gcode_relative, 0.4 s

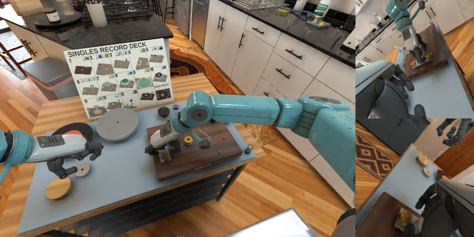R 408 -61 79, 0 0 -100, 17 98 0, 21, tips 17 22 106, 17 71 108, 6 44 74. L 387 151 174, 1 0 -100, -42 91 0, 19, tips 17 -23 106, 17 -70 108, 6 -44 74. Base. Head -18 49. Camera 142 -24 561, 63 -20 -75, -30 -95 0

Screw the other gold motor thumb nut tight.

T1 G91 G1 X23.6 Y1.1 Z10.0 A0.0 B-0.1 C15.6 S21.0
